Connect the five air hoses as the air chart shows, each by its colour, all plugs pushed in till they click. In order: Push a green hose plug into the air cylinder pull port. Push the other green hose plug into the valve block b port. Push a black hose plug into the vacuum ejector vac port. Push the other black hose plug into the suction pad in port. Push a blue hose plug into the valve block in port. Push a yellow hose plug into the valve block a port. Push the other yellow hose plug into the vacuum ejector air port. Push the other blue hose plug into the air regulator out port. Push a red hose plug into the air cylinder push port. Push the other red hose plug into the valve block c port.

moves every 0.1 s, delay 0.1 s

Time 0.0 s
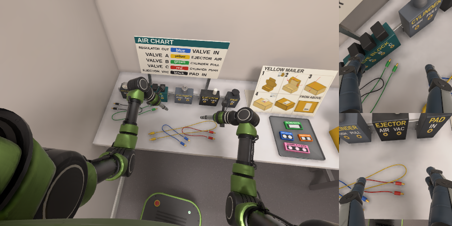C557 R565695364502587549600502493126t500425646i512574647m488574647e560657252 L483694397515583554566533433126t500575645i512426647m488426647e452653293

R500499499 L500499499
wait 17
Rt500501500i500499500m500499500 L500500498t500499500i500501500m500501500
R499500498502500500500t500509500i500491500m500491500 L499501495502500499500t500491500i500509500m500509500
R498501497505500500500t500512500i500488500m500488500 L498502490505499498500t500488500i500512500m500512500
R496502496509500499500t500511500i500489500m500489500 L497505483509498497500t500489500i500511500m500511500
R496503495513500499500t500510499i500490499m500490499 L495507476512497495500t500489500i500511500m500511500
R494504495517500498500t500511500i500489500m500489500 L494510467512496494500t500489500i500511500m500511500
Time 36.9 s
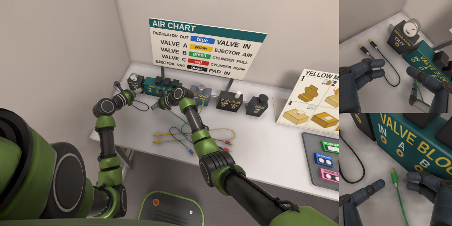C557 R488691393476574562584484552040t500471630i512528631m488528631e540643284 L450670388502570572589466531041t500530630i512472631m488472631e448660260

hold
R501504501494501496500t500505500i500496500m500496500
R501510503488503493500i500495500m500495500
R500514504483505490500t500505500i500495500m500495500
R500516504481505489500t500505500i500495500m500495500
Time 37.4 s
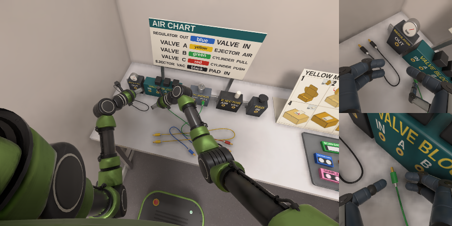C557 R488692393479578559584484552035t500474630i512526631m488526631e539641287 L451670388501570572589466531041t500530630i512472631m488472631e448660260

R500514503484505490500t500505500i500495500m500495500
R500510501487504492500t500505500i500495500m500495500
R501506499t500505500i500495500m500495500
Rt500504500i500495500m500495500
Rt500504501i500495500m500495500
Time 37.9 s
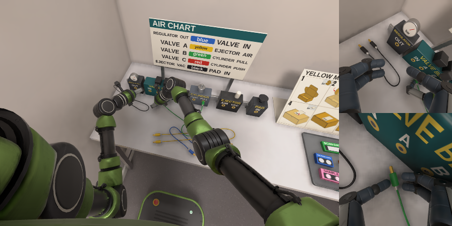C557 R488697395492590542585484550018t500483629i512518631m488518631e534629298 L451670388502570572589466531041t500530630i512472631m488472631e448660260

Rt500504501i500495500m500495500 L501499499
Rt500504501i500495500m500495500
Rt500504501i500495500m500495500
Rt500499501i500499500m500500501
R500502498t500507495i500494496m500495497
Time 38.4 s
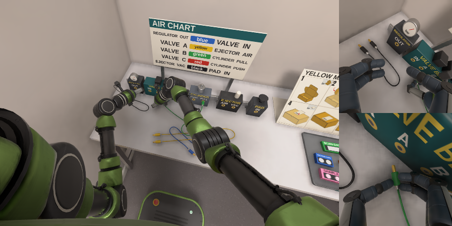C557 R488698395493591541585484550008t500488629i512513631m488513631e533628299 L451670388502570572589466531041t500530630i512472631m488472631e448660260

R500499498500501500500t500515489i500487492m500488493
R500493498500503501500t500520483i500483489m500484490
R500484497502509502500t500519485i500482489m500483490
R501475497503516503500t500514490i500484491m500486492
R501468496505524504500t500511494i500486492m500488494
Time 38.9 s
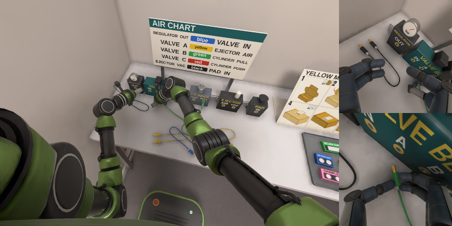C557 R488695394494591542588485545005t500491625i512514631m488513630e534629297 L451670388502570572589466531041t500530630i512472631m488472631e448660260

R502464495507530505500
R503462493509534507500t500512492i500486491m500487492
R504464491510535508500t500513492
R507477488511535509500t500515490i500484490m500485491
R510493487512534509500t500516488i500482488m500484490
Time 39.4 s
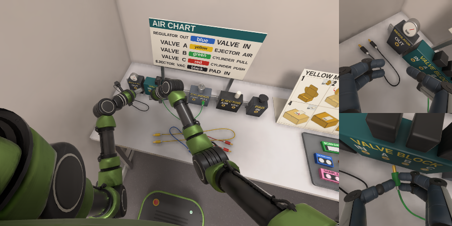C557 R490682393507586551599489504005t500491626i512513632m488513631e534640286 L451670388502570572589466531041t500530630i512472631m488472631e448660260

R509510490512531509500t500517487i500481488m500483489 L501499499
R507519496511526508500
R504521500509518506500
R502518502506511504500t500516489i500482489m500484490
R501512501t500514491i500484490m500486492
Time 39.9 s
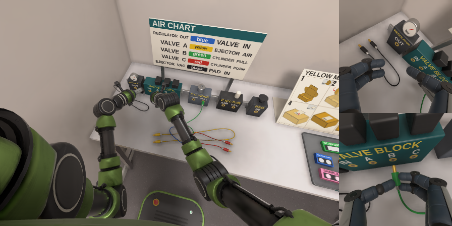C557 R492686391518580557595502467005t500491626i512514632m488513631e535647275 L451670388502570572589466531041t500530630i512472631m488472631e448660260

Rt500512493i500486492m500488493
hold
R501499499501500500500
R501499499
hold
R501499499499500500500
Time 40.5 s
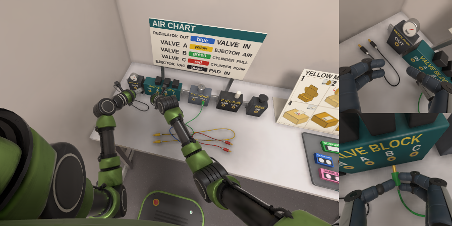C557 R493688391519579559594504465005t500491626i512514632m488513631e535648274 L451670388502570572589466531041t500530630i512472631m488472631e448660260

R501499501493500502500
R501497504486500503500
R501496506481499504500
R501496506480499504500
R502497507483499504500t500513492i500485491m500487492
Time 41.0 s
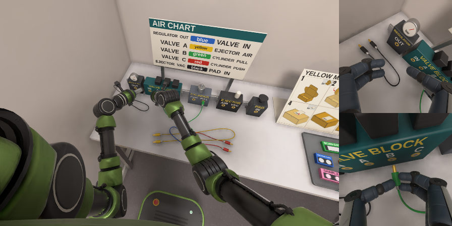C557 R493688393516587547594502465005t500491626i512514632m488513631e534644279 L451670388502570572589466531041t500530630i512472631m488472631e448660260

R502497506487499503500
R503497506491500502500t500512493i500486492m500488493
R503497505
R502498505498500501500
hold
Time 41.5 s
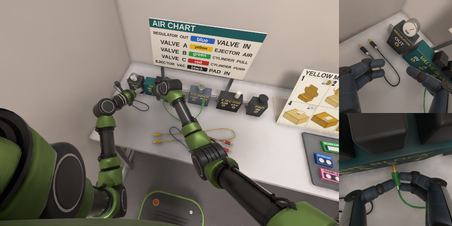C557 R493688395513593534594499465005t500491626i512514632m488513631e533637289 L451670388502570572589466531041t500530630i512472631m488472631e448660260

R501500503
R502500503
R502500503t500514491i500484490m500486491
R502500503
Rt500513492i500485491m500486492
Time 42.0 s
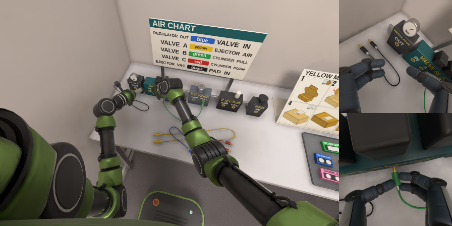C557 R493688396513593533594500465005t500491626i512514632m488513631e533636290 L451670388502570572589466531041t500530630i512472631m488472631e448660260

Rt500515490i500483490m500485491
Rt500516488i500481488m500483490
Rt500517487i500481487m500482489
hold
hold
R502499502
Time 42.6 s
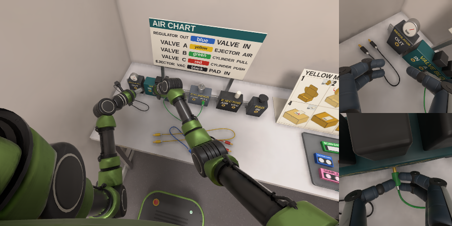C557 R493688397513593533594500465005t500491626i512514632m488513631e533636291 L451670388502570572589466531041t500530630i512472631m488472631e448660261

R503499504
R504498507
R505498509
R506498510
R507497511
R508496513
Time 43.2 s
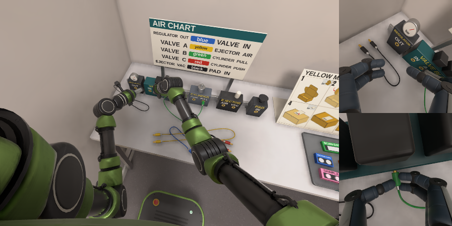C557 R494688398512594533594500465005t500492626i512514632m488513631e533635293 L451670388502570572589466531041t500530630i512472631m488472631e448660261

R509496515
hold
R508496511
hold
hold
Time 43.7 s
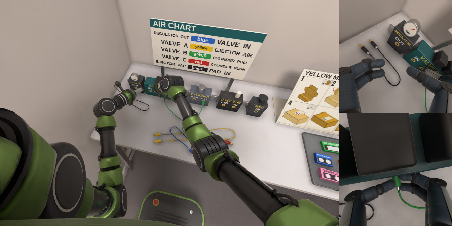C557 R495688400512594533594499466005t500492626i512514632m488513631e534633295 L451669389502570572589466531041t500530630i512472631m488472631e449660262

hold
R504498505t500514490i500483489m500485490 L496504503499498499500
R501499500t500501497i500495494m500496495 L491508504498496498500
R501497498t500485503i500509498m500510499 L487510506498492496500
R501494496t500480504i500515499m500515500 L485511505498490494500
R504488490501500501500t500478504i500516501m500517501 L484510504499488493500
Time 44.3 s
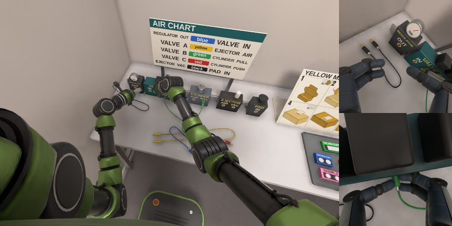C557 R495688400513593534594500465007t500489625i512513629m488514629e534634293 L449671389500571571587465534041t500530630i512472631m488472631e448660261

R509482482502499501500t500489502i500514501m500510501 L483509503500488492500
R521479473507497503500i500506500m500504500 L483510503501487491500
R534479467512494505500t500501500i500501500 L483512503503486490500
R545482463516492506500m500499500 L483513504503485489500
R552485463518491507500i500498500 L483514504503484489500
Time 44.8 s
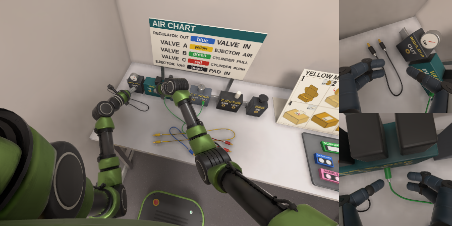C557 R499682393509591540595504468042t500470630i512530630m488529630e538642283 L442676391497571570576456548041t500530630i512472631m488472631e448660260

R555488463520491506500 L484513504501485490500
R557490464520490505500 L485512504498485492500
R559491464519491503500 L487511504495486493500
R561492464518491500500 L488511504493486494500
R563493464515492497500 L490510504491487495500
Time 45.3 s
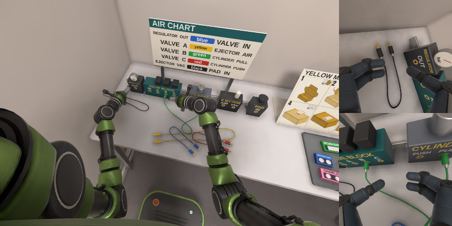C557 R519677380496579562597518483040t500471629i512528630m488528630e551656259 L435681393492572569558447562041t500530630i512472631m488472631e448660260

R564493464512493494500 L491509503490488497500
R565493466508494490500 L492508503489489498500
R565494466504495487500 L493508503488489499500
R564494467501497484500 L493510503486488499500
R563495468498498482500 L492511504484487500500
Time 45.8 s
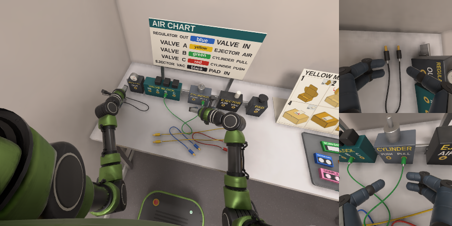C557 R544674366496569573599511496040t500471629i512528630m488528630e556660241 L431686395486581556544454577041t500530630i512472631m488472631e447660265

R562495470495499480500 L492512503485489501500
R562496471493499479500 L494511502489492501500
R562496471492500479500 L496508501493495501500
R562496470492500479500
R562496470492500479500 L499500499
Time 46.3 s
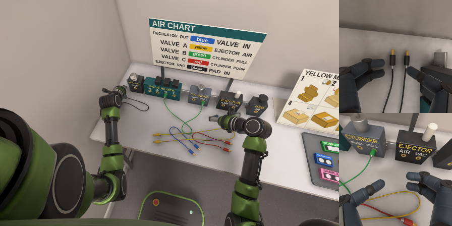C557 R569673354511571569599486499040t500471629i512528630m488528630e557660237 L428691396479590539533469589041t500530630i512472631m488472631e446659273

R564496470492500480500
R565497470494500482500
R566497470495499484500
R561498472497499487500
R554497475498499491500
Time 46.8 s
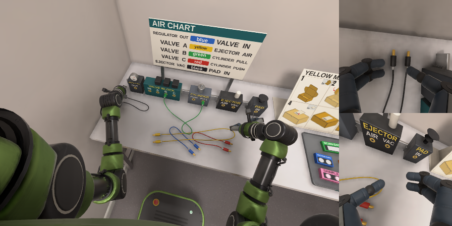C557 R594671342529572563592461502040t500471629i512528630m488528630e558660237 L428691396478590538533470590041t500530630i512472631m488472631e446659274

R543498480499500494500
R532498486
R519499491
R510499495
hold
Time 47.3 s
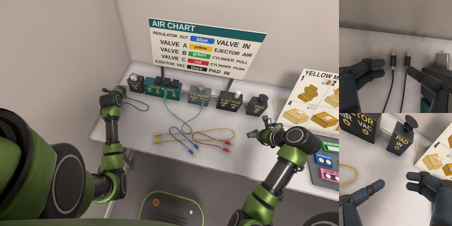C557 R610671335534570563589454504040t500471629i512528630m488528630e559660238 L428691396478590538533470590041t500530630i512472631m488472631e446659274

hold
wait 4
R499500500 L499500500
hold
hold
hold
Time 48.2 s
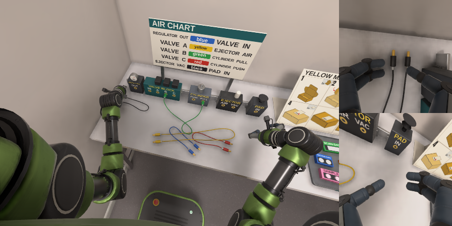C557 R611671335534570562588454504040t500471629i512528630m488528630e560660238 L428691396478590538533470590041t500530630i512472631m488472631e446659274

L499505500494499502500t500496500i500504500m500504500
L498510502487498503500t500495500i500505500m500505500
L497515503481497504500t500495500i500505500m500505500
L497517504479497504500t500495500i500505500m500505500
L498515502482497504500t500495500i500505500m500505500
L498511501486498503500t500495500i500505500m500505500
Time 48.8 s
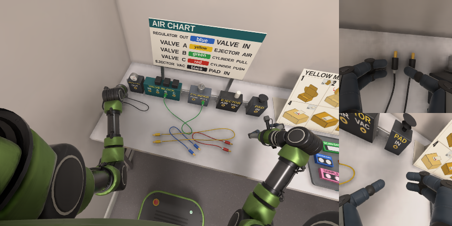C557 R611671335534570562589454504040t500471629i512528630m488528630e560660238 L427696397474594522531487594030t500524630i512477631m488477631e445657283

Lt500495500i500505500m500505500
L500504499496499501500t500495500i500505500m500504501
Lt500495500i500505500m500504501
Lt500495500i500505500m500504501
Lt500495500i500505500
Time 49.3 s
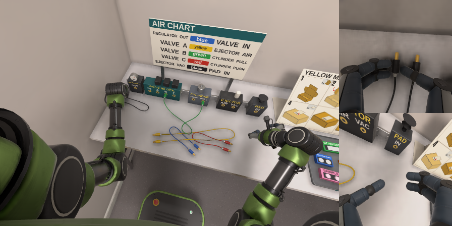C557 R611671335534570563589454504040t500471629i512528630m488528630e560660238 L427698397471595510530499596015t500517629i512484631m488484629e445655289

L500502499500500500500t500495500i500505500m500503502
Lt500501500i500500499m500503502
L500501499t500496498i500503498m500501500
L500497499t500488491i500510494m500507496
L502491499t500480485i500515491m500512493
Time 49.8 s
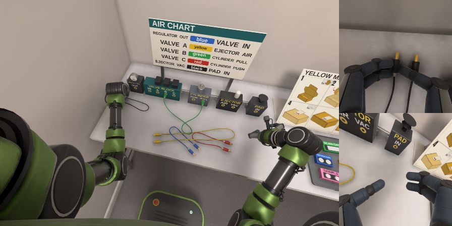C557 R611671335534570562589454504040t500471629i512528630m488528630e560660238 L427698397471595509530500596010t500514630i512487631m488488630e445655290

L509480496501501500500t500479483i500518489m500515491
L519471493502503499500t500485489i500516491m500513493
L533466487504507497500t500489493i500514492m500511494
R500499498 L545465483507511496500
L554469479508514495500
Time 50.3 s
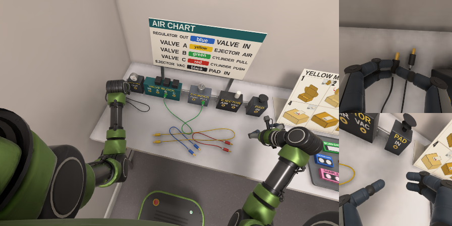C557 R611671334534570562588454504040t500471629i512528630m488528630e560660238 L432691395472595512532498595005t500509626i512487631m488487630e446656287

L558474476509515494500t500487492i500515491m500513493
L559479473510516493500t500485490i500517490m500514492
L559483470510517493500t500483488i500518488m500516490
L558487467511517493500
L558490465510518493500i500519488
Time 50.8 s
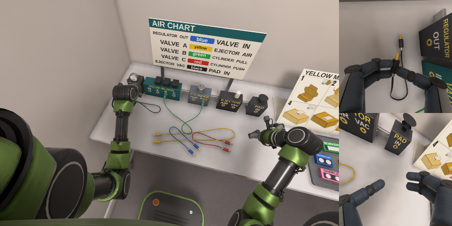C557 R611671334534570562589454504040t500471629i512528630m488528630e559660238 L454681386483594528550483585005t500509626i512487631m488487630e449659274

L557493464510518493500
L556495463510518493500
L556497463510518494500
L557498464509519494500
L559499467508519494500
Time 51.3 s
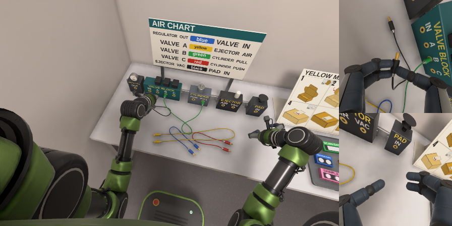C557 R611671335534570562589454504040t500471629i512528630m488528630e560660238 L477678373500590543566468568005t500509626i512487631m488487630e447660257

L561499469507519495500
L563500472506519496500
L565500475504519497500
L566500477503519499500
L567500479503519500500
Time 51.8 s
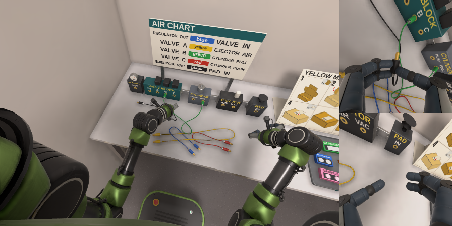C557 R611671335534570562589454504040t500471629i512528630m488528630e560660238 L501678361517585549579458545005t500509626i512487631m488487630e443659250

L568500482503519501500
L569499485502518502500
L570500487502517503500
L571499489503517504500
L572499491504516505500
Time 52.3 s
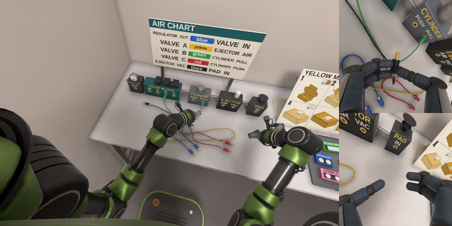C557 R611671335534570562589454504040t500471629i512528630m488528630e560660238 L528678354526584547588459523005t500509626i512487631m488487630e447660258

L572499494504516506500
L572500497505515507500
L572500500505514508500
L571502504506514508500
L570504509507513508500
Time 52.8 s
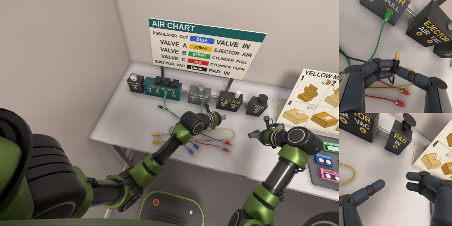C557 R611671335534570562589454504040t500471629i512528630m488528630e559660238 L557678352528584546594467502005t500509626i512487631m488487630e461658271

L566510516507512508500
L560515523507511507500
L547520528506508506500
L533522530504506504500
L518520527
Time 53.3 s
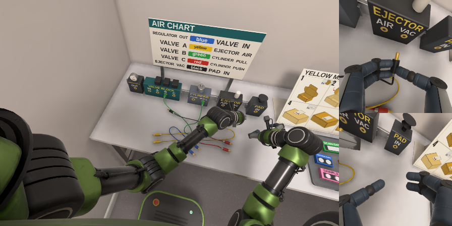C557 R611671335534570562589454503040t500471629i512528630m488528630e559660238 L582683358527583550596478484005t500509626i512487631m488487630e480651283

L508515521
L502509513
Lt500485489i500518489m500515491
L499501502t500488492i500515491m500512493
Lt500489494i500514492m500511494
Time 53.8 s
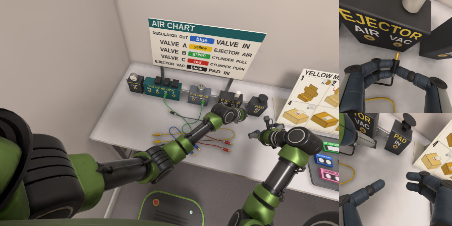C557 R610671334534570562589454504040t500471629i512528630m488528630e559660238 L587689366526582550596480481005t500509626i512487631m488487630e487646289

hold
hold
hold
hold
hold
hold
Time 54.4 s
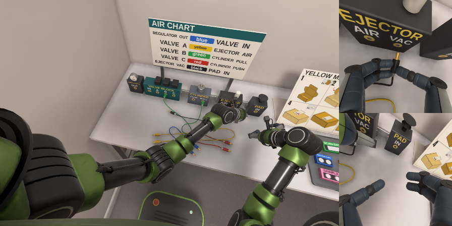C557 R611671334534570562589454504040t500471629i512528630m488528630e559660238 L587689366527582550596480481005t500509626i512487631m488487630e487646289

L499498501492500501500
L499497503485500503500
L499495505480500504500
L500496505478500505500
L500496506481500504500t500487492i500515491m500512493
L500496506485500504500t500488493i500514492
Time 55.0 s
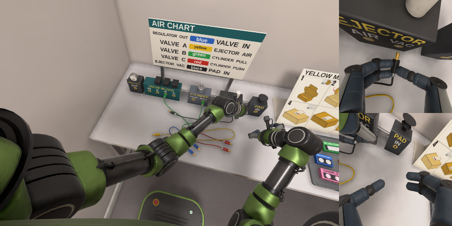C557 R611671334534570562589454504040t500471629i512528630m488528630e559660238 L588689367523591535597481485005t500509626i512487631m488487630e491641295

L500497505490500502500
L500497505
L500498505
L500499504
L500500503
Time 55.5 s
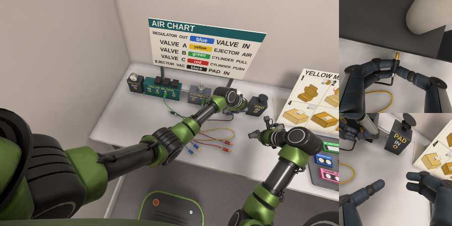C557 R610671334534570562589454504040t500471629i512528630m488528630e559660238 L588688369520596522598482487005t500509626i512487632m488487630e495635302

L500500503
hold
L499500502
hold
Lt500487492i500515491
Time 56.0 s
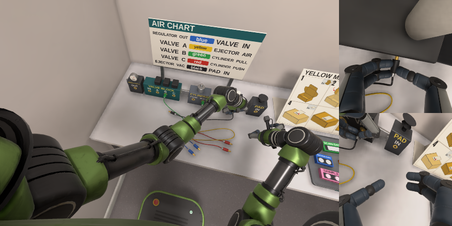C557 R610671334534570562589454504040t500471629i512528630m488528630e559660238 L588689371520596522598482488005t500509626i512487632m488487630e496634303

Lt500485490i500517490m500514492
Lt500484488i500518488m500516490
Lt500483487i500519488m500517490
hold
L499499501
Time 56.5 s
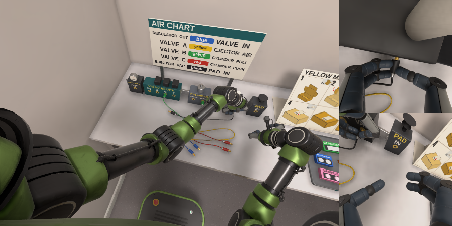C557 R610671334534570562589454504040t500471629i512528630m488528630e559660238 L588689371520596522598482487005t500509626i512487632m488487630e496634303

L499499503
L499498505500499501500
L499498507
L499498510
L499497512
L499497513
